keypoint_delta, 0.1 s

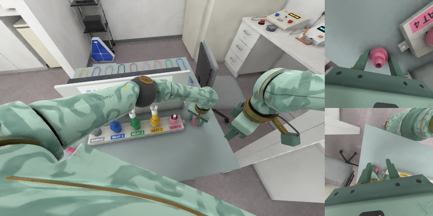R 240 387 171, 0 100 1, -76 0 -64, 40. L 187 603 333, 0 100 0, -78 0 63, 55. Base. Head 20 55. Camera 617, 0 82 57, 100 0 0

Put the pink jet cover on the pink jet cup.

R500500500 L500500500511500491490500508 B500500500
